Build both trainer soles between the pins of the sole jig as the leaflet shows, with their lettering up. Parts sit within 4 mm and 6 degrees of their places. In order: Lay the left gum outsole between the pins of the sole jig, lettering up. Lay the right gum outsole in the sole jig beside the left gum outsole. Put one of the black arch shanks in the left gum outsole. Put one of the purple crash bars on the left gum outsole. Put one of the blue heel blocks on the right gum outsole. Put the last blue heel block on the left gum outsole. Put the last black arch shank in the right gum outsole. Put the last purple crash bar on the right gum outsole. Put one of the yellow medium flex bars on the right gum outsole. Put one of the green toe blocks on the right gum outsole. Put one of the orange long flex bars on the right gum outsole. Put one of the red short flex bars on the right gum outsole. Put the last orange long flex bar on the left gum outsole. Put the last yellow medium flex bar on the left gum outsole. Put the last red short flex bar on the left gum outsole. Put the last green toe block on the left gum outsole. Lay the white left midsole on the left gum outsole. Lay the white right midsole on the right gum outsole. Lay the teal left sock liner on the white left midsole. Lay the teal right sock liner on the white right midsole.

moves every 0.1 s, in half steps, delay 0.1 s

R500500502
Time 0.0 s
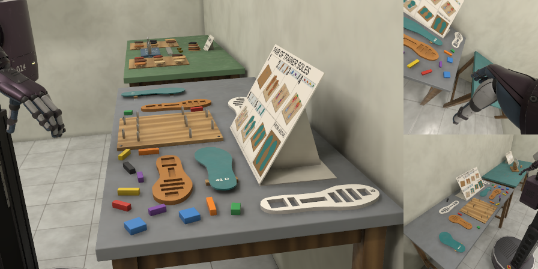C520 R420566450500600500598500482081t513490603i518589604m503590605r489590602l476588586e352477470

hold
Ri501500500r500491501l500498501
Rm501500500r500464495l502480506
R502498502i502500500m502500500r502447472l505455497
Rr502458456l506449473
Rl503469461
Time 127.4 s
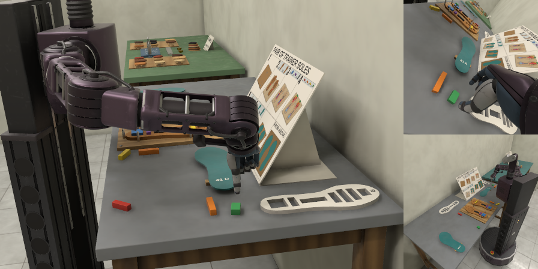C520 R514608471500600500511500599028t512511604i513567605m505537563r492534556l482533550e449554450

hold
R499498504
hold
R499498504
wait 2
R495512503
R493530503
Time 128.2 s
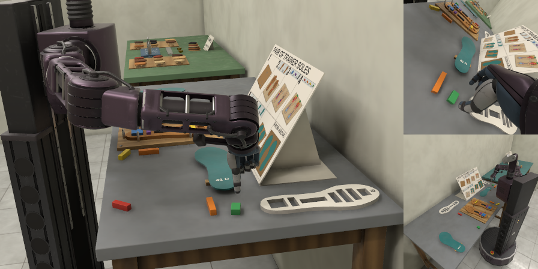C520 R514608471500600500511500599028t512511604i513567605m505537563r492534556l482533550e449554450

R492546503
R493554503
R495548503
R498534502
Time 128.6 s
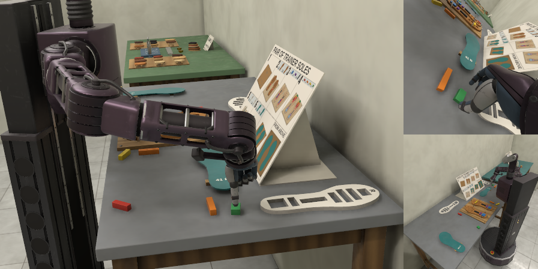C520 R512617472500600500511500599028t512511604i513567605m505537563r492534556l482533550e449558450

R500518502
hold
hold
R498498502t500506500i500495500
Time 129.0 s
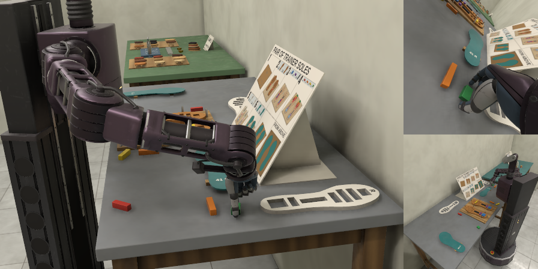C520 R512622472500600500511500599028t512511604i513567605m505537563r492534556l482533550e449561451

hold
Ri500495500
Rt500504500i500494500
Rt500504500i500494500
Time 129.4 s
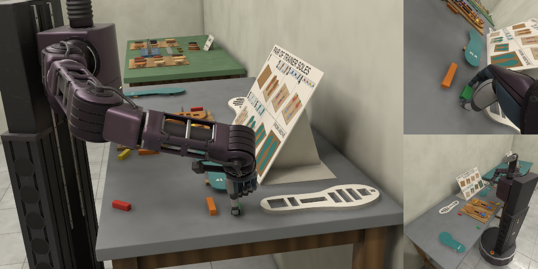C520 R512622472500600500511500599020t513517604i513562606m505537563r492534556l482533550e449560451

Rt500504500i500494500
Rt500501500i500498500
Rt501505499i501494498m500500499r500500499l500500499
Rt501511498i501489497m500500497r500500497l500500498
Rt501514497i502486496
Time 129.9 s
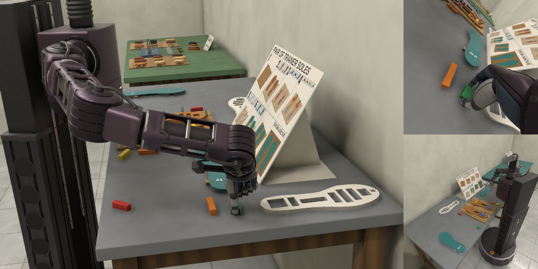C520 R512622472500600500511500599017t513518605i513558606m505537562r492534556l482533550e449560451

Ri502487497m500500497r500500497l501500498
Rt501515496i502486496m500500497l501501498
Rr500500498
Rm500500497r500500498l500500498
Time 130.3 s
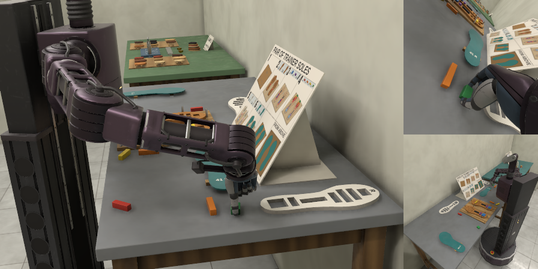C520 R512622472500600500511500599015t513520604i513557605m506537558r492534552l483533547e449560451

hold
R500494502t501514497m500500497r500500498l500500498
R500476502
R497452506m500500498r500501498l500501498e495474493
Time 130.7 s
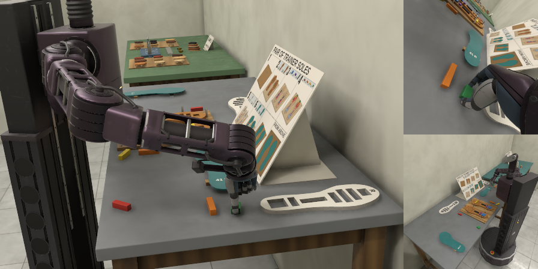C520 R512621472500600500511500599015t513519604i513557605m506537555r492534550l482533545e449560451

R494428525500500502500e493462493
R491418549500498502500
R488438581499496504500m500501499r499501499l500501499
R482470609499494504500
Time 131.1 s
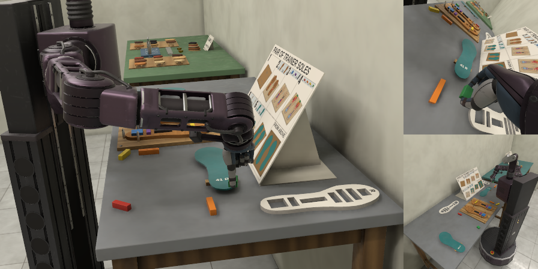C520 R511606479499600500510500599015t513519604i513557605m506537553r492534548l482534543e447554449

R482486621501492504500e521490509
R480490624501494506500e528488516
R480490622501494506500e539488522
R480490622501492504500
